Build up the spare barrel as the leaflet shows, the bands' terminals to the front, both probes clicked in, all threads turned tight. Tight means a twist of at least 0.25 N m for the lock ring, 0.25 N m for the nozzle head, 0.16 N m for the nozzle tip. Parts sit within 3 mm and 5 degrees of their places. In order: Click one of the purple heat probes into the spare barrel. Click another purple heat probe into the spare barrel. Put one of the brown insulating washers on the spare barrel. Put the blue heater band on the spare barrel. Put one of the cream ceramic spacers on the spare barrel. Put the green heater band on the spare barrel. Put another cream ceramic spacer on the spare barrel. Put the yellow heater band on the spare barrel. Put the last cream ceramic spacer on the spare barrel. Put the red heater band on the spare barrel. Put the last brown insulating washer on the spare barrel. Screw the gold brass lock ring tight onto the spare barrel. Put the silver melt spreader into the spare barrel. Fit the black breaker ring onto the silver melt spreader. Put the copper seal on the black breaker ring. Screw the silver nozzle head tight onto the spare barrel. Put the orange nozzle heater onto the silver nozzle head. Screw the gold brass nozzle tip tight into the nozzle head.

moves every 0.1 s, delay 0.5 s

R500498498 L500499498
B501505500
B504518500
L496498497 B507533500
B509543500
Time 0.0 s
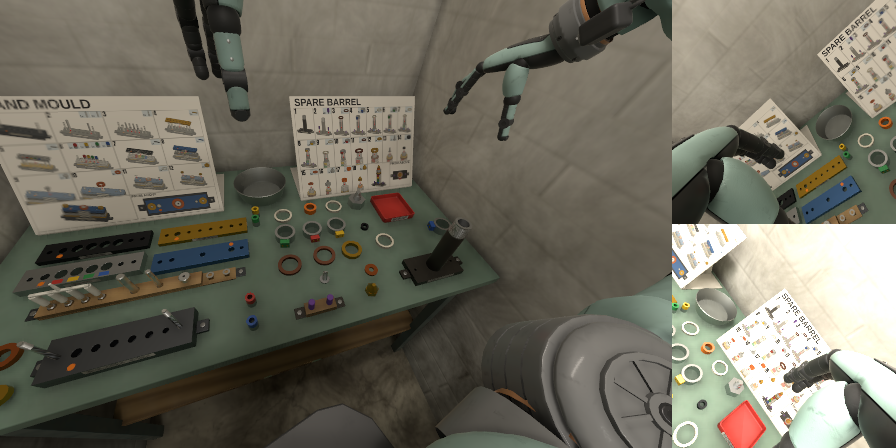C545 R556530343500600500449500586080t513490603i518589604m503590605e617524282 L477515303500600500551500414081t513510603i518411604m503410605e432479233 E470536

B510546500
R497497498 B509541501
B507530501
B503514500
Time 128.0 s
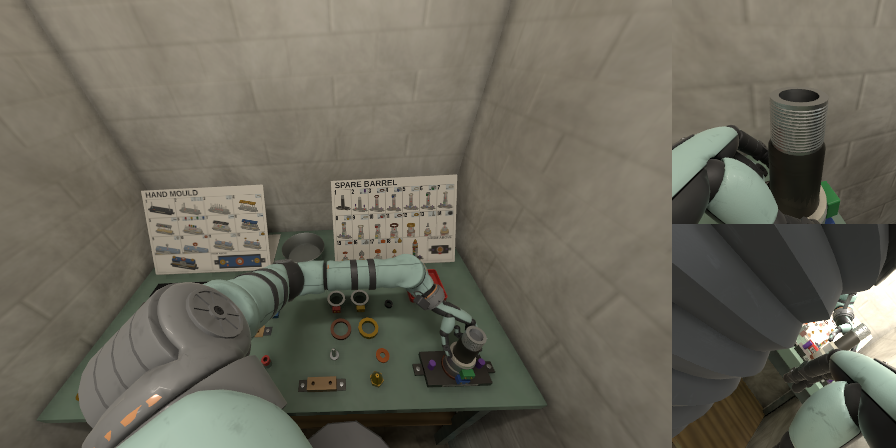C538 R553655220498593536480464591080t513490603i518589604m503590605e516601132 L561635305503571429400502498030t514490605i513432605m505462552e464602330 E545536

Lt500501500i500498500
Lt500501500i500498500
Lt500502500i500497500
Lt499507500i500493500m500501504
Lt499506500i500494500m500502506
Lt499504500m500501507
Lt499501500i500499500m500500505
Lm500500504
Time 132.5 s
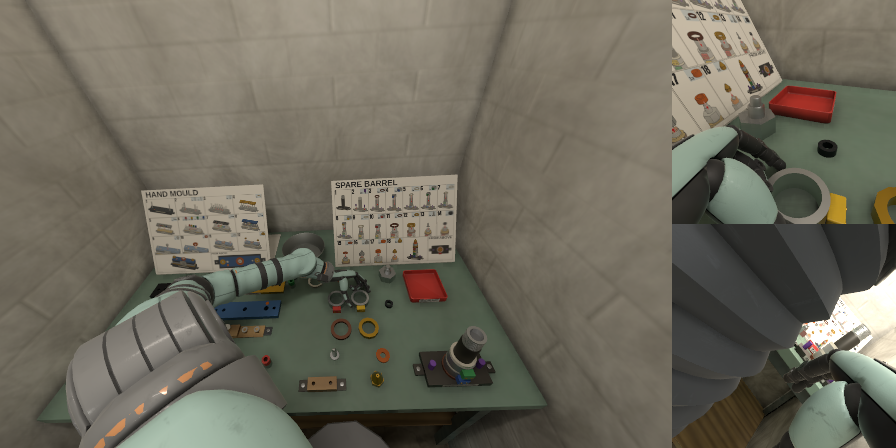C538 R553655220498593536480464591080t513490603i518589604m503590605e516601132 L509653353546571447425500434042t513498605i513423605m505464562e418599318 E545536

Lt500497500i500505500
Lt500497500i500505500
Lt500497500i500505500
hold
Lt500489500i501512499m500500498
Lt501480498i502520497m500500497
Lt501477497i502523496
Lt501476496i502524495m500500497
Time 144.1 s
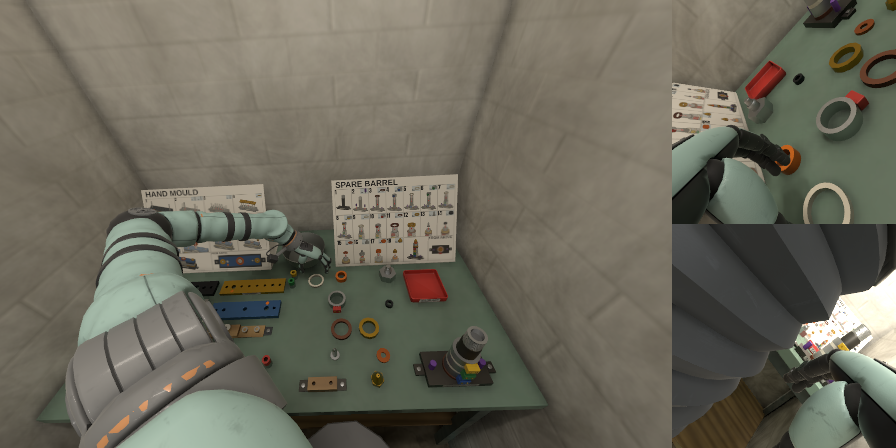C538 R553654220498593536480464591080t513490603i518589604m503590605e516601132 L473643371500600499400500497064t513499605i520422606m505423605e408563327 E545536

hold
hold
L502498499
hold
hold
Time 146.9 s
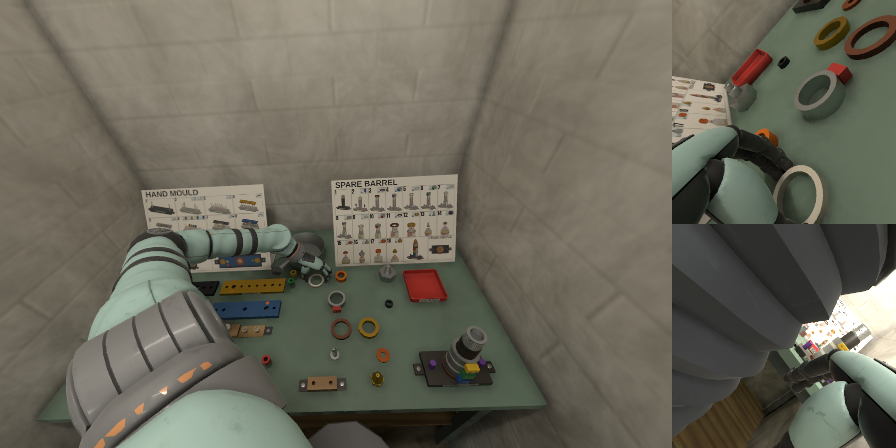C538 R553655220498593536480464591080t513490603i518589604m503590605e516601132 L474655371501600500400501498051t513493605i520430606m505430605e410574326 E545536

Lt501481498i500507499m500507499
Lt501481497i499508499m500508498
Lt501480497i499509499m500510498
Li499510499
hold
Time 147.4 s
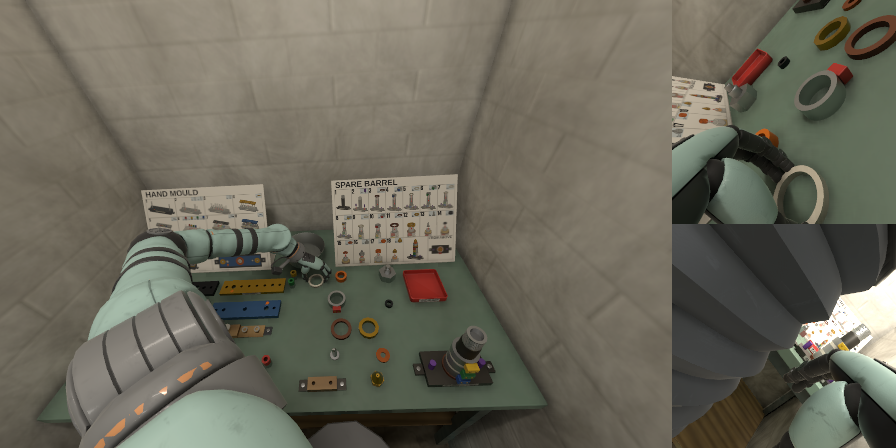C538 R553655220498593536480464591080t513490603i518589604m503590605e516601132 L474655371501600500400501498048t513493605i520433606m505433605e410574326 E545536

Lt502481497
hold
L501492499
L502480498
L506467495500501500500e496471504
L514457489e498462506
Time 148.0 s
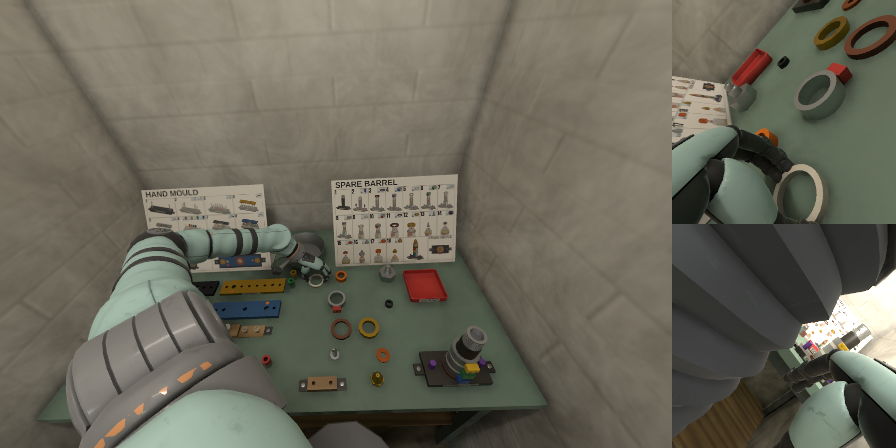C538 R553655220498593536480464591080t513490603i518589604m503590605e516601132 L474655371500600500400500498044t513490604i520433605m505434605e410574326 E545536

L522455483500502500500
L528460478500503500500
L533465475500504500500
L536469473499504500500
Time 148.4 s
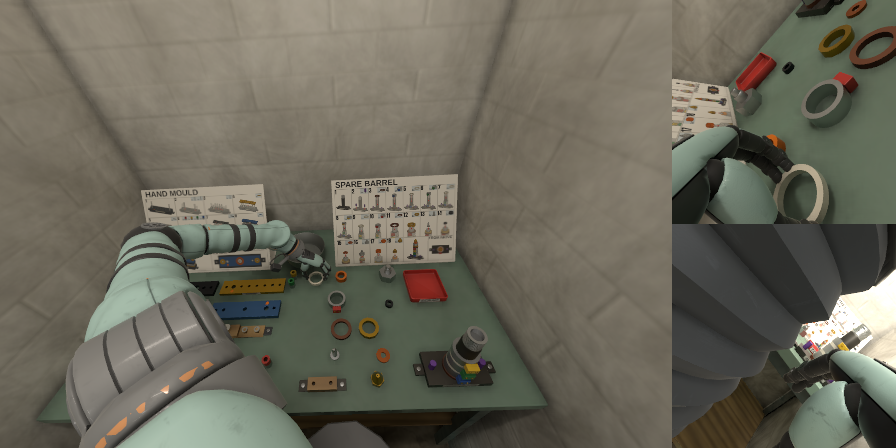C538 R553655220498593536480464591080t513490603i518589604m503590605e516601132 L474649370500600500400500498044t513490604i520433605m505434605e409571326 E545536

L537471472499504500500
L538473471500505500500
L540476470500506499500
L540478469499506499500
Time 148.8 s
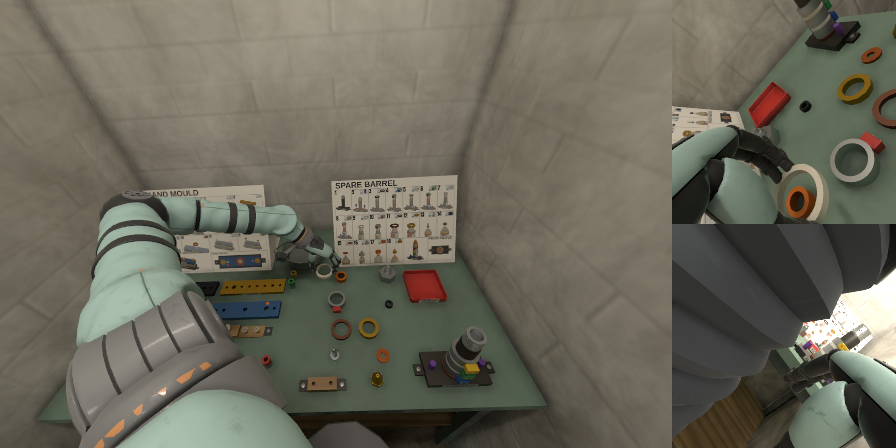C538 R553655220498593536480464591080t513490603i518589604m503590605e516601132 L485632363500600500400500501044t513490604i520433605m505434605e409555329 E545536

L540480469499506500500
L541482469500507500500
L541483468500507499500
L541484467500508499500
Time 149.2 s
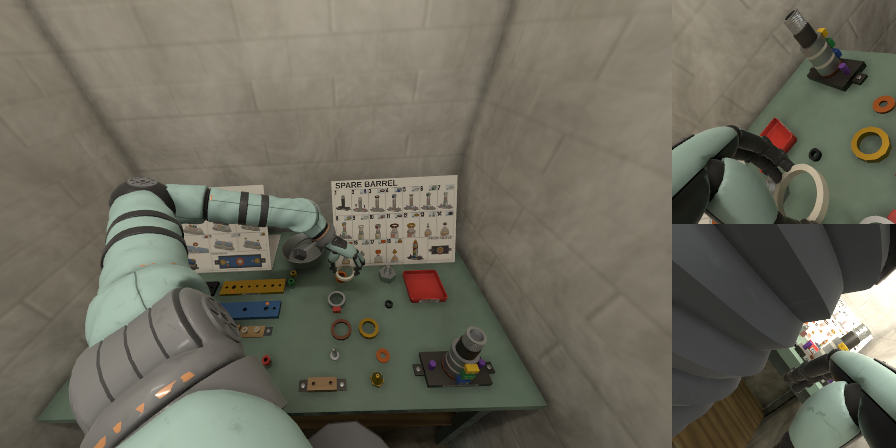C538 R553655220498593536480464591080t513490603i518589604m503590605e516601132 L501620351500600501400499508044t513490604i520433605m505434605e413551332 E545536

L541486467500508500500
L542487467499508500500
L542489467499508499500
L541490468500509499500
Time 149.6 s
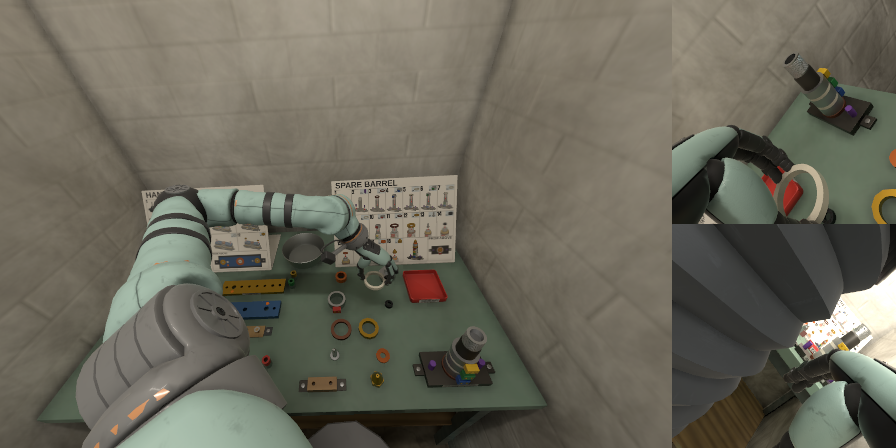C538 R553655220498593536480464591080t513490603i518589604m503590605e516601132 L519612337500600500402500518044t513490604i520433605m505434605e423558339 E545536

L541493468500509499500
L541496467500509499500
L536501470500509499500
L527508478500507499500
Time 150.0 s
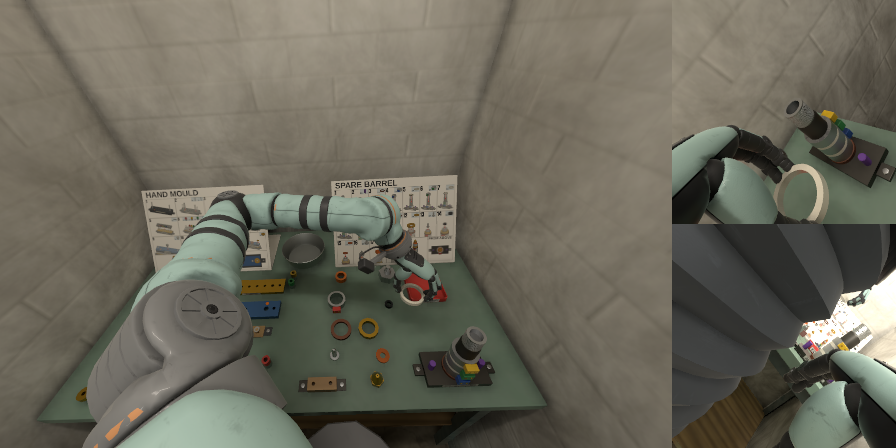C538 R553655220498593536480464591080t513490603i518589604m503590605e516601132 L537607323499600500405500530044t513490604i520433605m505434605e442566345 E545536

L516509487500505499500
L505504495
L500499499
hold
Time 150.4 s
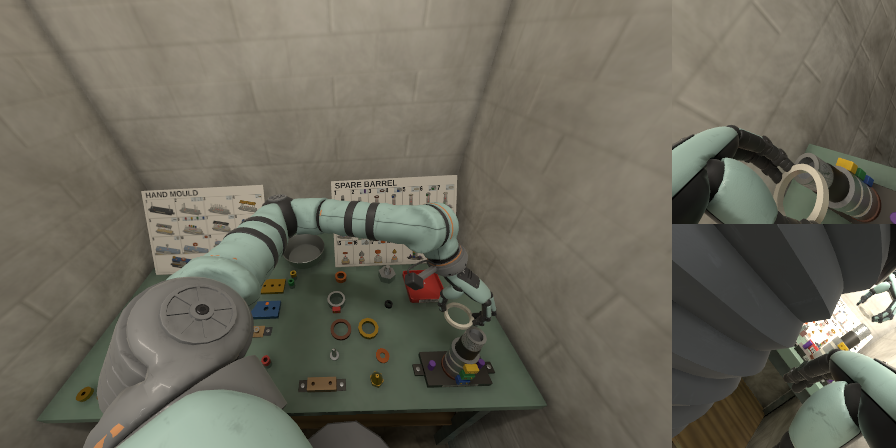C538 R553655220498593536480464591080t513490603i518589604m503590605e515601132 L556605309500600500410500543044t513490604i520433605m505434605e466570347 E545536

hold
hold
L499499499
L498499499
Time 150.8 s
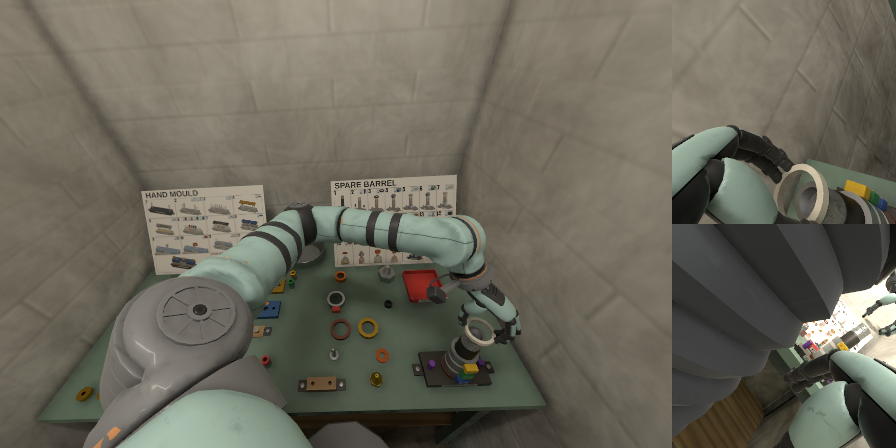C538 R553655220498593536480464591080t513490603i518589604m503590605e515601132 L562608304500600500413500549044t513490604i520433605m505434605e475574344 E545536

L498498500
hold
hold
hold
L499507500
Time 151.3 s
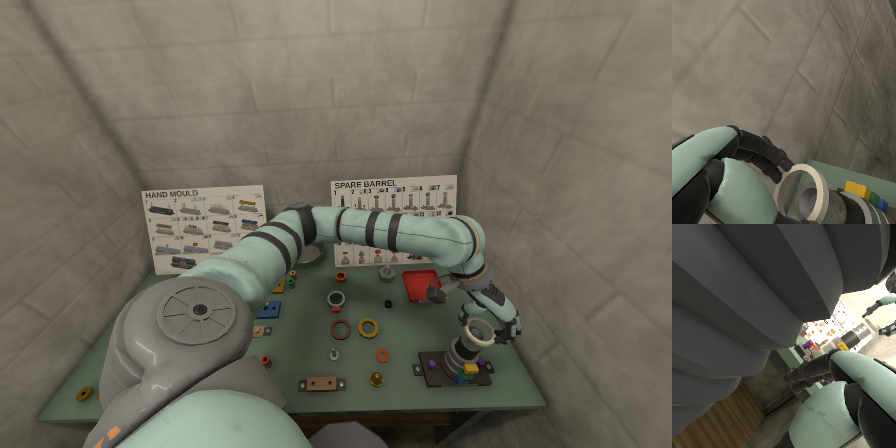C538 R553655220498593536480464591080t513490603i518589604m503590605e515601132 L562608304500600500413500548044t513490604i520433605m505434605e475574344 E545536

L499516500
L499522499
L499525499
L499527500
L500526500
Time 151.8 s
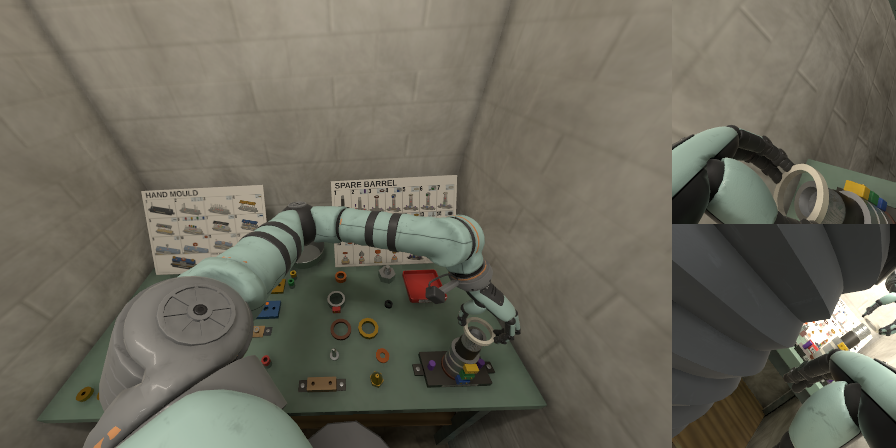C538 R553655220498593536480464591080t513490603i518589604m503590605e516601132 L561608304500600500413500548044t513490604i520433605m505434605e475574345 E545536

L500520499500500500500e498517494
L499514499
L499507499
hold
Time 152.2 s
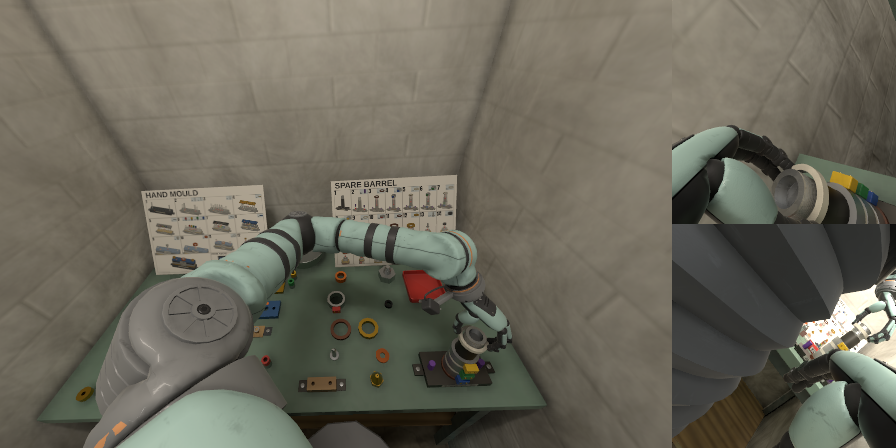C538 R553655220498593536480464591080t513490603i518589604m503590605e516601132 L561618305500600500413500548044t513490604i520433605m505434605e474580343 E545536

hold
Lt500486498i499507499m500507498
Lt500495500i500503500m500502500
Lt500501500i500499500m500499500
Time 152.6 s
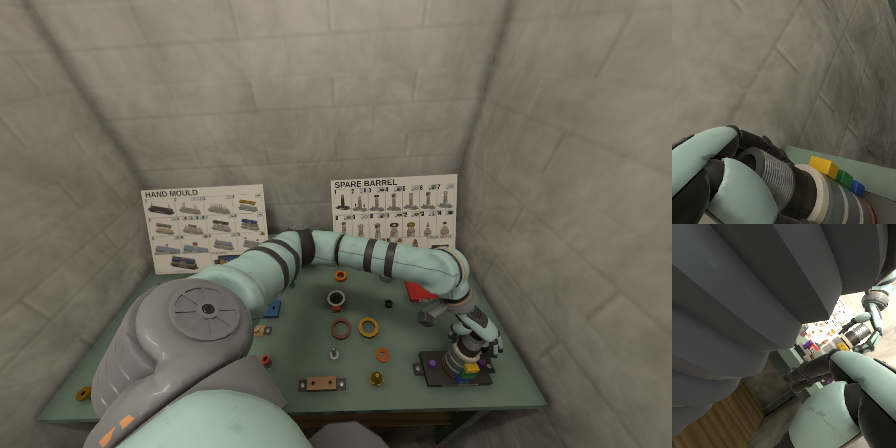C538 R553654220498593536480464591080t513490603i518589604m503590605e515601132 L561627304500600499413500549044t513490604i520433605m505434605e473586340 E545536

Lt500501500m500499500
Lt500501500i500498500m500498500
Lt500502500i500498500m500498500
Lt500505500i500494500m500493500
Lt500509500i500491500m500490500
Lt500506500
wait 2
L499498500
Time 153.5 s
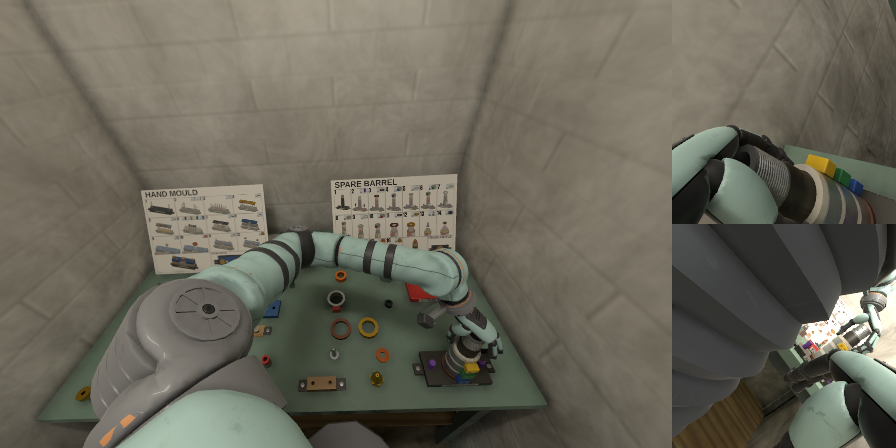C538 R553655220498593536480464591080t513490603i518589604m503590605e515601132 L561628304500600500413500548050t513493604i520431605m505431605e473586340 E545536

hold
hold
L500496499
L500485500
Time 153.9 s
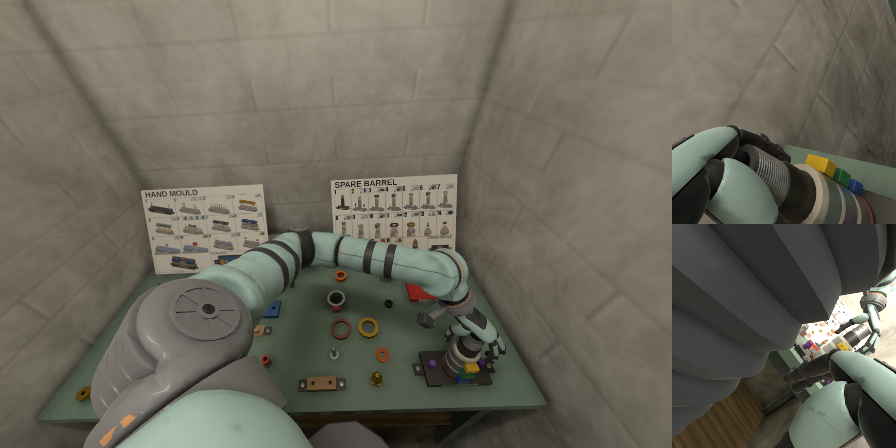C538 R553655220498593536480464591080t513490603i518589604m503590605e515601132 L561628304500600500413500548066t513500604i520422605m505422605e473586340 E545536

L499472500
L496460501500499500500
L492452505
L485452510500499500500
L476456516499498500500
L467465522499498501500
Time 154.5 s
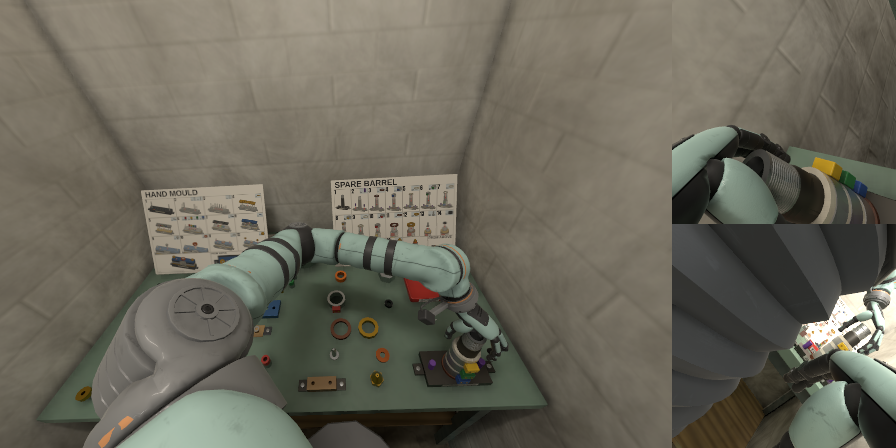C538 R553655220498593536480464591080t513490603i518589604m503590605e515601132 L561623305500600500412500548066t513500604i520422605m505422605e473585341 E545536

L461475525500498501500
L458484528500498500500
L456492529500498500500
L456499529500498501500
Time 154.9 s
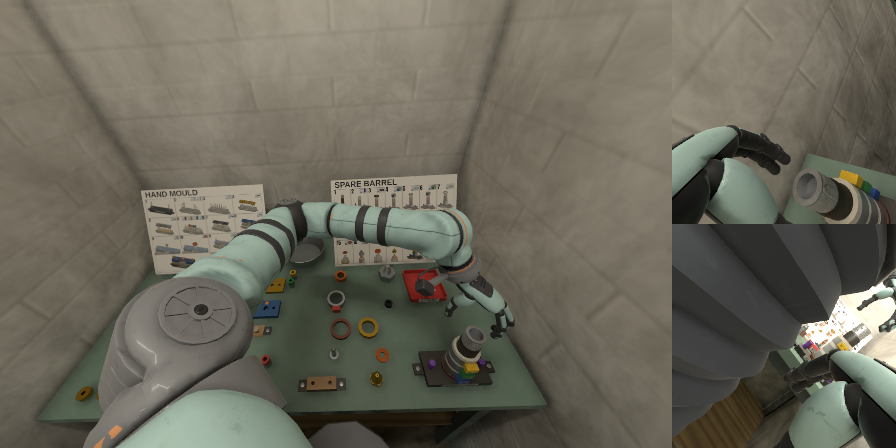C538 R553655220498593536480464591080t513490603i518589604m503590605e515601132 L556604308501600500412501547066t513500604i520422605m505421605e471572346 E545536

L456505529499498501500
L457511529500498501500e454488484
L458515528500498501500e458489482
L459520527500498501500
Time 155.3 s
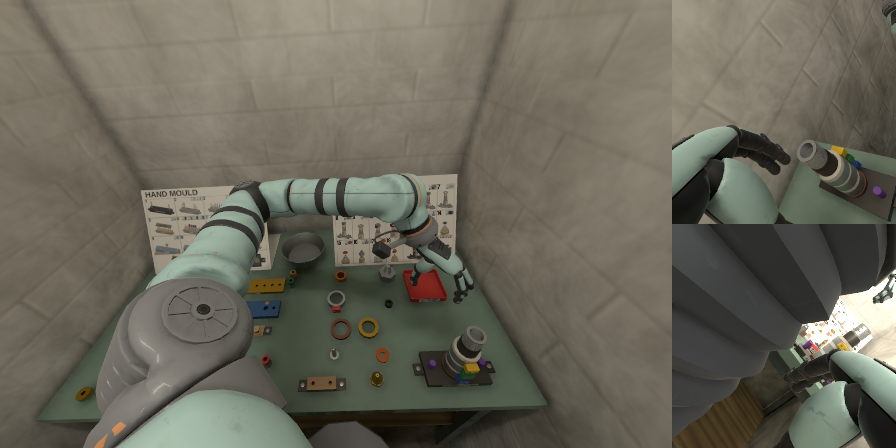C538 R553655220498593536480464591080t513490603i518589604m503590605e516601132 L539594319501600500410501544066t513500604i520422605m505421605e452562348 E545536

L461525526500498501500
L464529524500497501500
L467532522
L471537520501498501500
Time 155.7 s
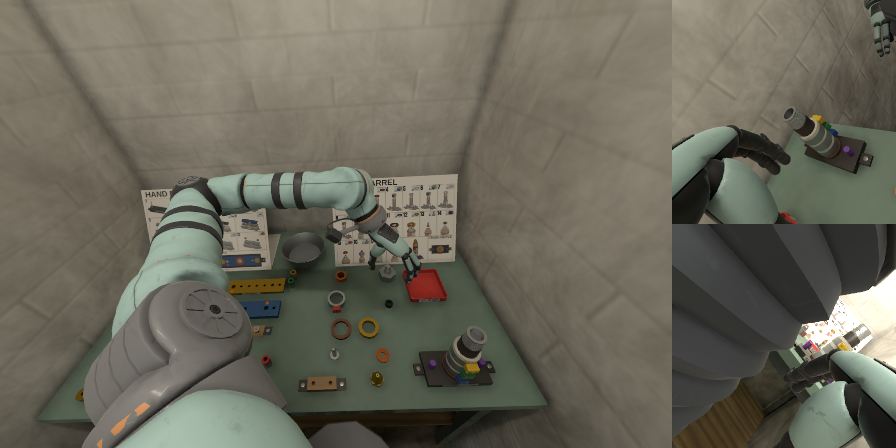C538 R553655220498593536480464591080t513490603i518589604m503590605e516601132 L520598332501600500409501541066t513500604i520422605m505421605e430556342 E545536

L474541517501498501500
L480545513501498501500
L485546509501497501500
L491541505
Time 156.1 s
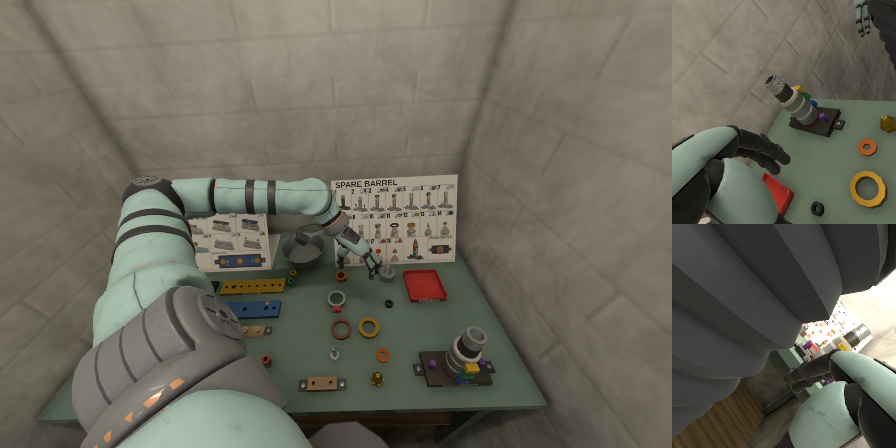C538 R553655220498593536480464591080t513490603i518589604m503590605e516601132 L504610343501600499407501537066t513500604i520422605m505421605e416551335 E545536

L497533502
L500518500500499500500
hold
hold
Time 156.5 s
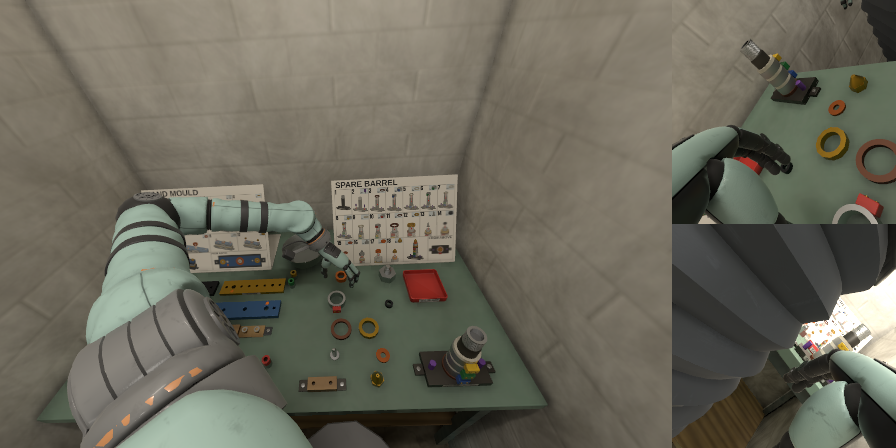C538 R553655220498593536480464591080t513490603i518589604m503590605e516601132 L493630350500600499406501534066t513500604i520422605m505421605e412558331 E545536

hold
hold
hold
hold
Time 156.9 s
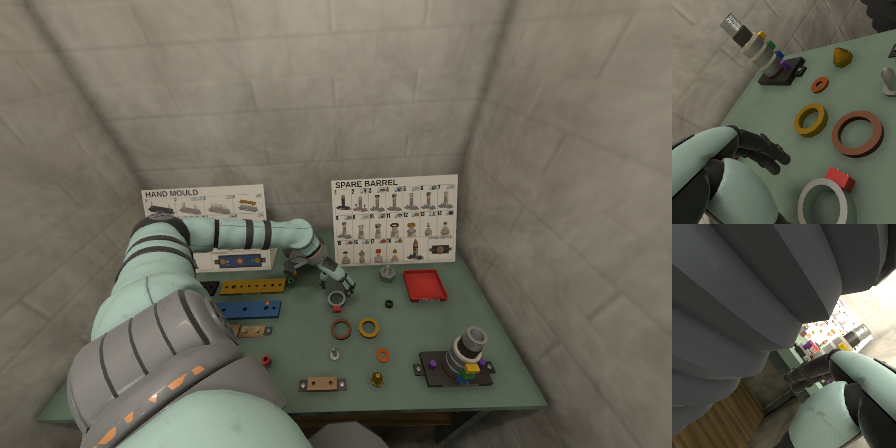C538 R553655220498593536480464591080t513490603i518589604m503590605e516601132 L491642351500600499406501533066t513500604i520422605m505421605e412568330 E545536

L502498499
hold
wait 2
L500507500
L500516500501500500500
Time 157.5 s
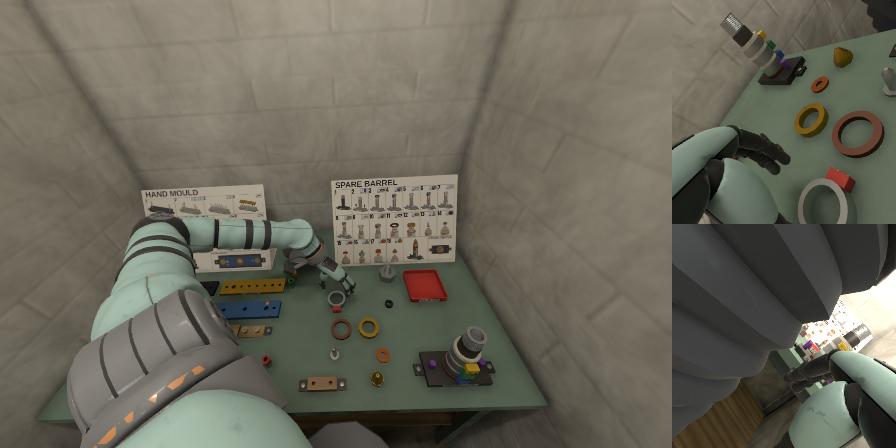C538 R553655220498593536480464591080t513490603i518589604m503590605e516601132 L491642351500600499405500533066t513500604i520422605m505421605e412568330 E545536

L501519499
L501518499
L500514500
L500510499
hold
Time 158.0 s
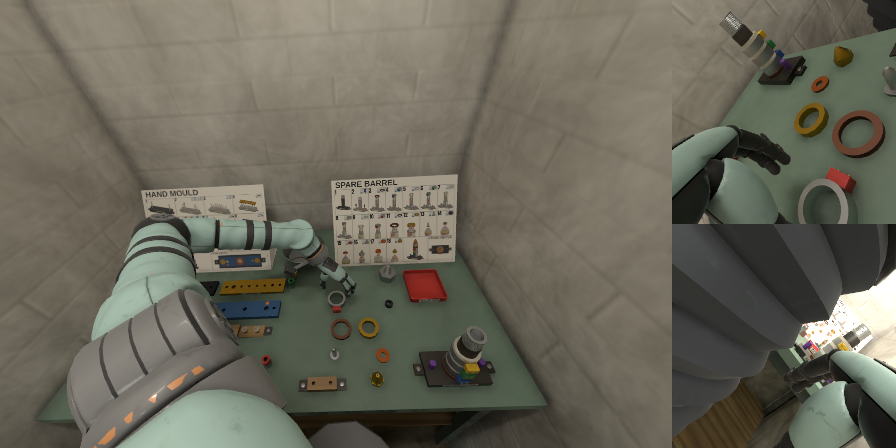C538 R553655220498593536480464591080t513490603i518589604m503590605e516601132 L491643351500600499406500533066t513500604i520422605m505421605e413569330 E545536

L501500499
hold
hold
L500498500t500497500i500502500m500503500
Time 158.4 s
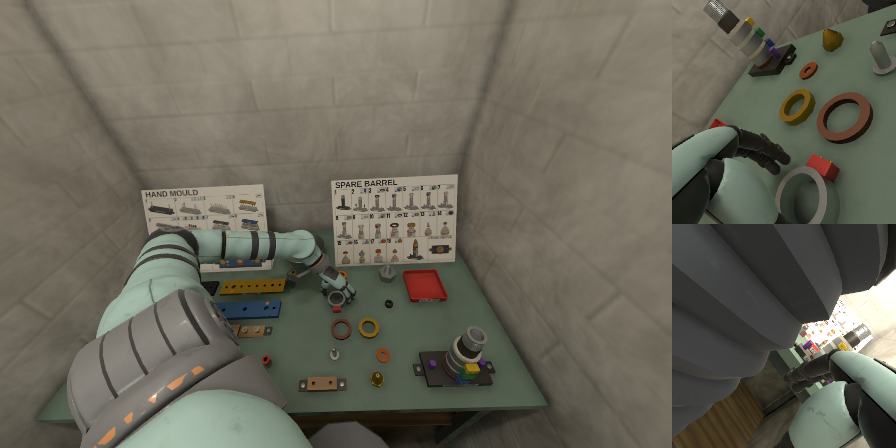C538 R553655220498593536480464591080t513490603i518589604m503590605e516601132 L491651351500600500406500533066t513500604i520422605m505421605e414576329 E545536

Lt500495500i500505500m500505500
Lt500495500m500505500
Lt500495500i500505500m500505500
Lt500495500i500505500m500505500
Lt499495500i500505500m500505500
Lt499495500i500505500m500505500
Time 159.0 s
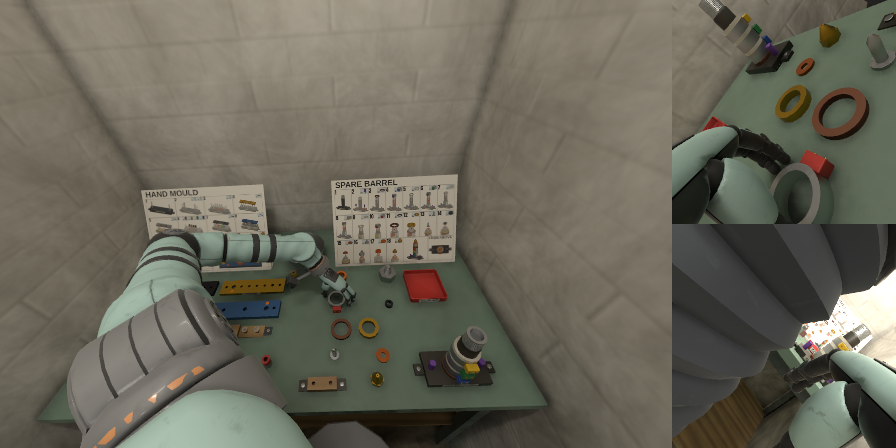C538 R553655220498593536480464591080t513490603i518589604m503590605e516601132 L491653351500600500405500533065t513499604i520422605m505422605e414577329 E545536

Lt499500500i499500500m500505500
Lt500496500i499502500m500501500
Lt501489499i499504499m500503499
Lt501482498i500508499m500506498
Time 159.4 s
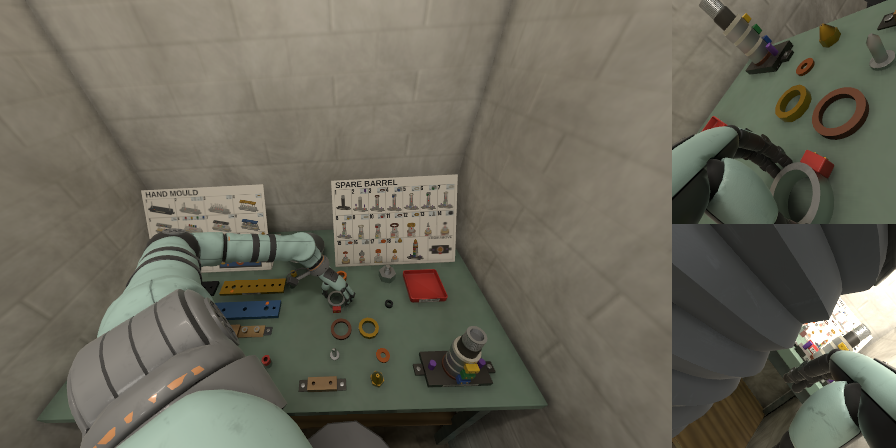C538 R553655220498593536480464591080t513490603i518589604m503590605e516601132 L491653351500600500405500533053t513494604i520428605m505428605e414577329 E545536

Lt501482498m500507498
Lt501482498i500509500m500509499
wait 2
L502487499m500509498
L504474497
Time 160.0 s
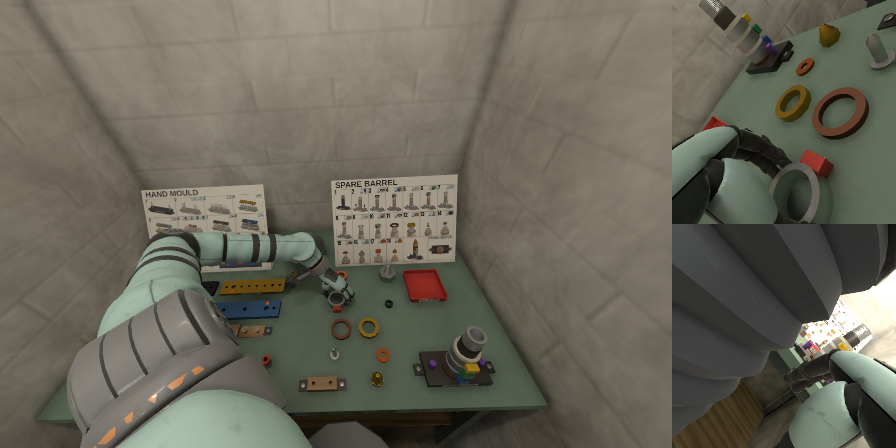C538 R553655220498593536480464591080t513490603i518589604m503590605e516601132 L491653351500600500405500533047t513491604i520431605m505431605e414577329 E545536

L513465491
L523461484
L529463479
L533467477
L535469476
L536471475499499500500
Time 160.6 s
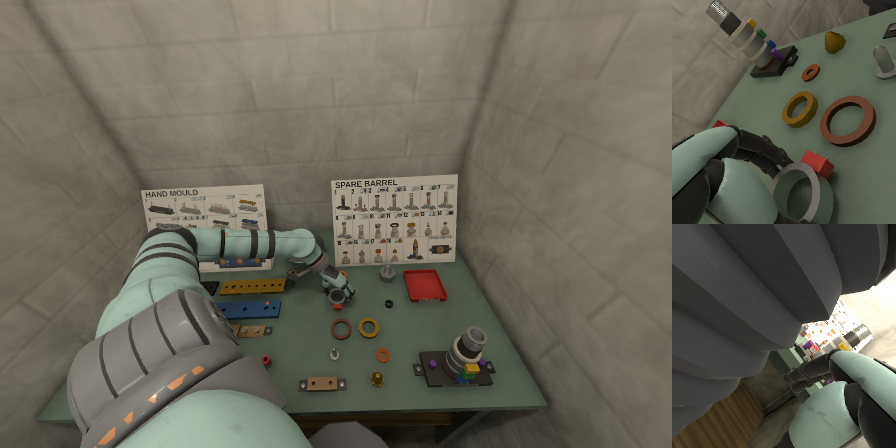C538 R553655220498593536480464591080t513490603i518589604m503590605e516601132 L492648351500600500405500533047t513491604i521432606m505431605e414573330 E545536

L537474475
L538475474
L538476474
L538477473
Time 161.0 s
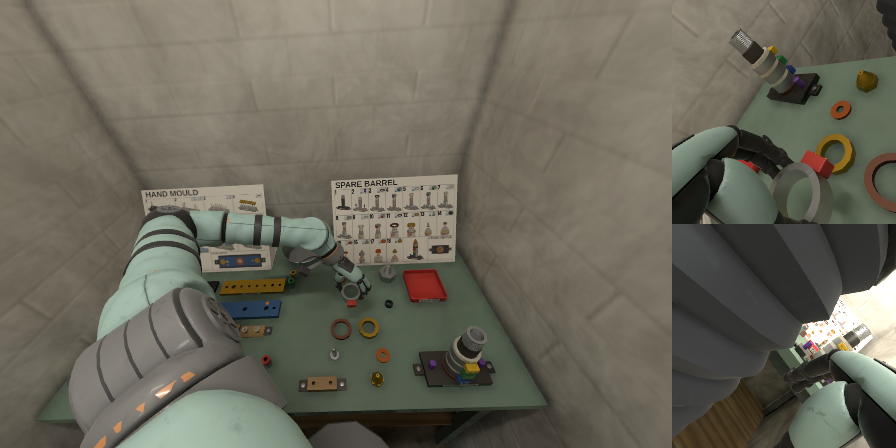C538 R553655220498593536480464591080t513490603i518589604m503590605e516601132 L504632343500600501405500533047t513491604i521432606m505432605e417566334 E545536

L539478472
L539479473
L539481473500499500500
L539482472
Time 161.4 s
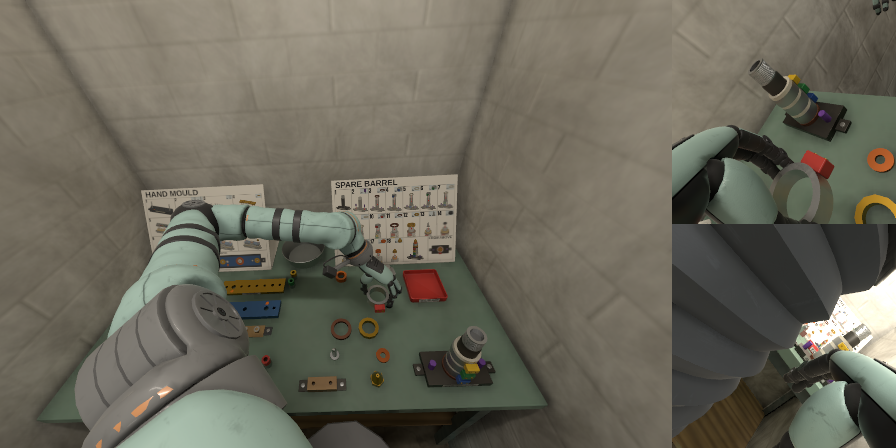C538 R553655220498593536480464591080t513490603i518589604m503590605e516601132 L520621332499600500405499532047t513491604i521432606m505432605e427568340 E545536

L540484472
L539487473
L531493477
L522500483
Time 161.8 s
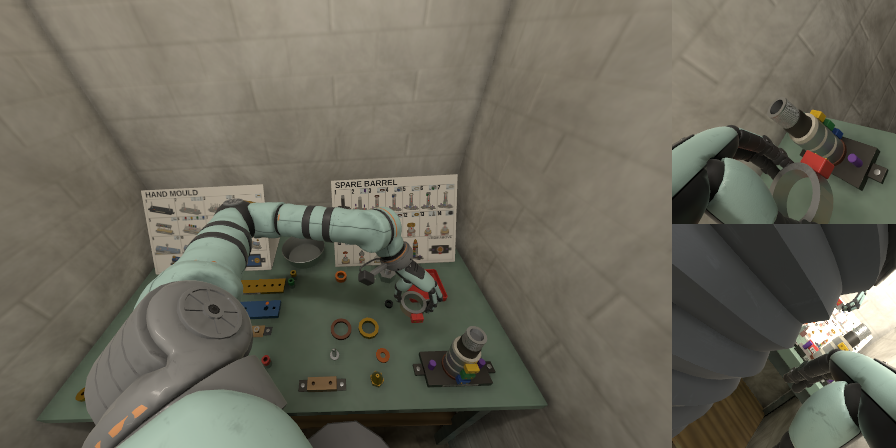C538 R553655220498593536480464591080t513490603i518589604m503590605e516601132 L537612320499600500405499532047t513491604i521432606m505432605e445571345 E545536

L511501491
hold
hold
hold
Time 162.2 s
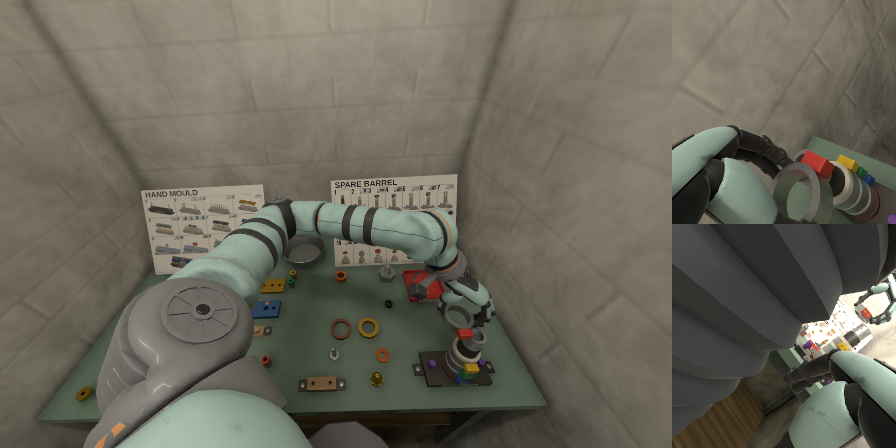C538 R553655220498593536480464591080t513490603i518589604m503590605e515601132 L555606309499600500405499531047t513491604i521432606m505432605e468571346 E545536

hold
L499499500
Lt502482498i498509499
hold
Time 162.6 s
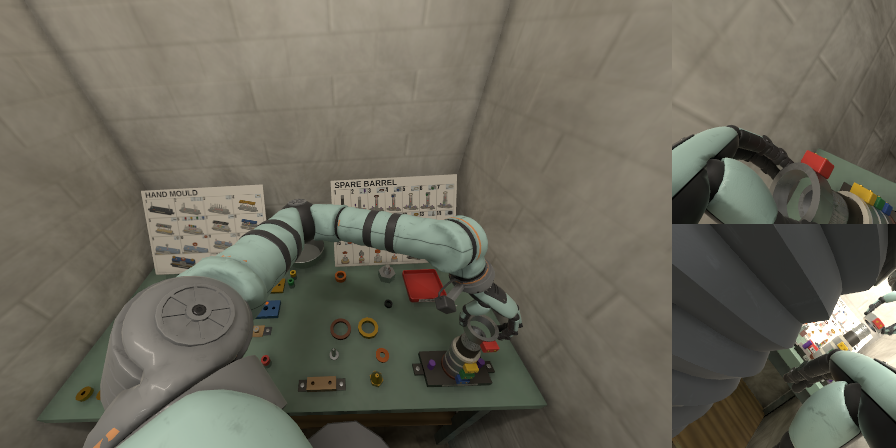C538 R553655220498593536480464591080t513490603i518589604m503590605e515601132 L561606304499600500405499531047t513491604i521432606m505432605e475573345 E545536

hold
L498506499498499500500
L498514499496499500500
L499519499
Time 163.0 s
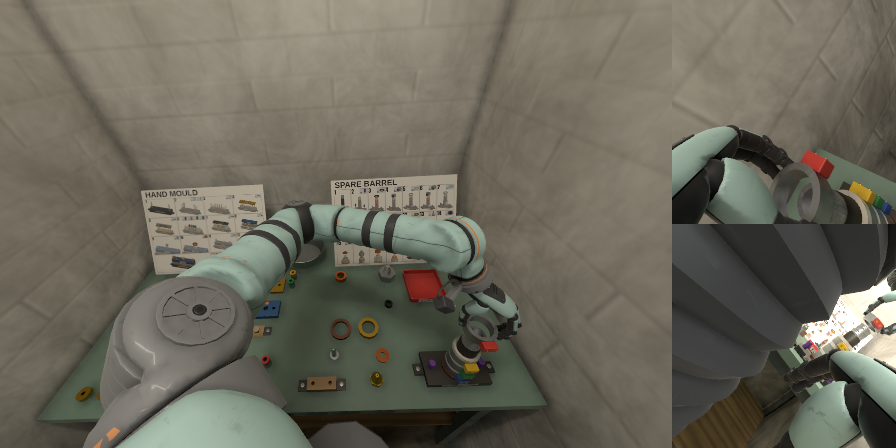C538 R553655220498593536480464591080t513490603i518589604m503590605e515601132 L561607304499600500405499531047t513491604i521432606m505432605e475573345 E545536

L500522499
L499522499
L499521499
L499517499
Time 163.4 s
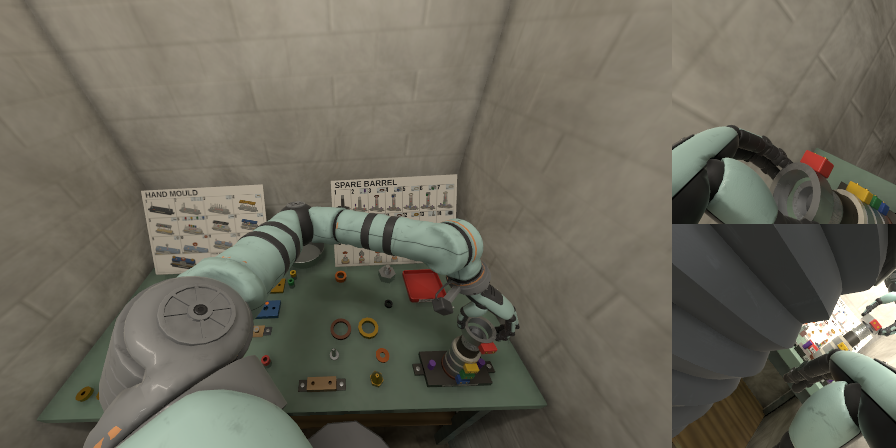C538 R553655220498593536480464591080t513490603i518589604m503590605e515601132 L561609304499600498405500530047t514491605i520432606m505432605e474574345 E545536

L499511499
L499505500
hold
hold
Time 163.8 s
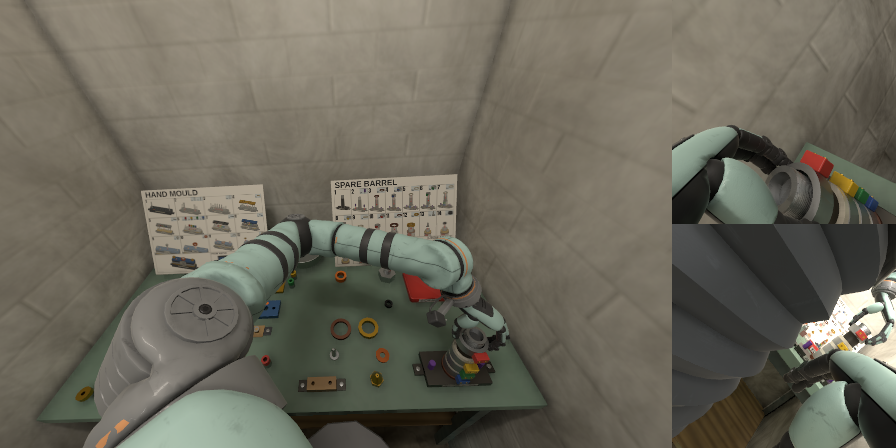C538 R553655220498593536480464591080t513490603i518589604m503590605e515601132 L561619304499600496405500530047t514491605i520432606m505432605e473580343 E545536

Lt500487498i499507499m500506499
Lt500495500i500502500m500502500
Lt500501500i500499500m500499500
Lt500501500i500499500m500499500
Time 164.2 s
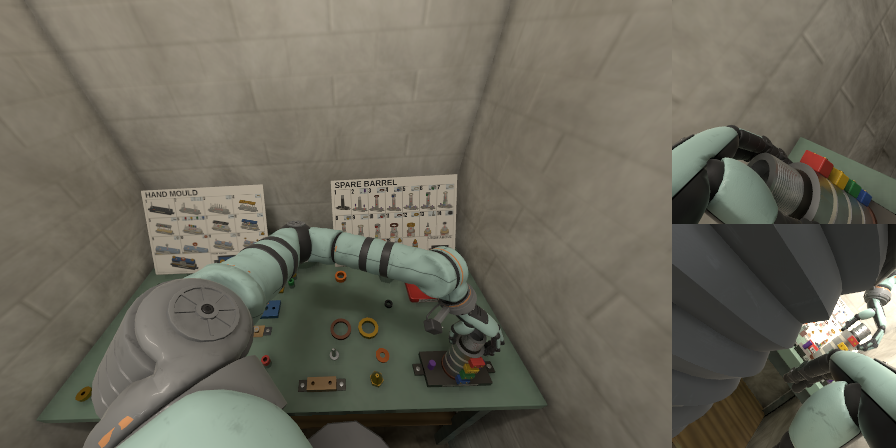C538 R553655220498593536480464591080t513490603i518589604m503590605e515601132 L561624304499600496405500530047t514491605i520432606m505432605e472584341 E545536

Lt500502500i500498500m500498500
Lt500502500i500498500m500498500
Lt500506500i500494500m500494500
Lt500509500i500491500m500490500
Lt499508500
hold
Lt499501500
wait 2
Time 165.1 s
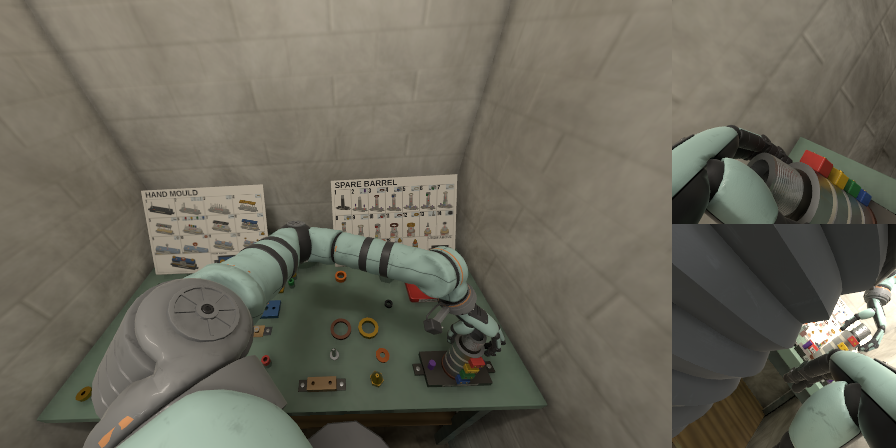C538 R553655220498593536480464591080t513490603i518589604m503590605e515601132 L561624304499600496405500530058t514496605i520426606m505426605e472584341 E545536

hold
L500496499
L500484500
L499471501
L496459502500503500500
L492451504500507500500e498471510
L482451507500511500500e489471510
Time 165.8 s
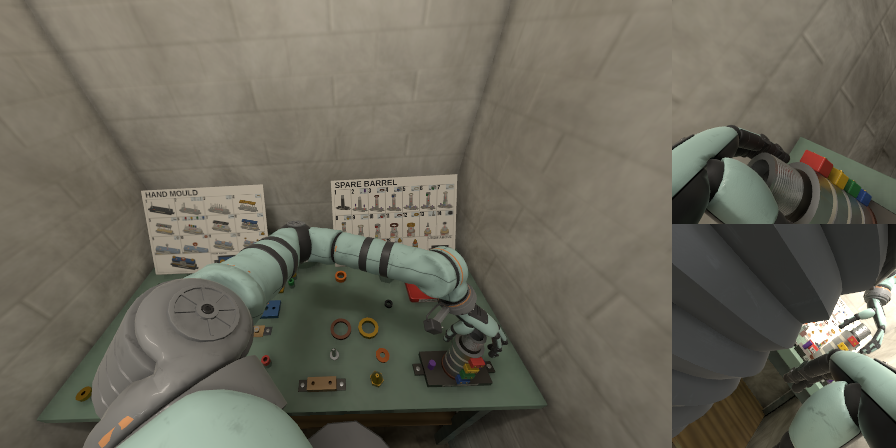C538 R553655220498593536480464591080t513490603i518589604m503590605e515601132 L561624304499600496405500530070t513502605i520420606m505419605e472584341 E545536

L471457511500513500500
L461468515500514500500
L454480517500514500500
L451492518500514500500
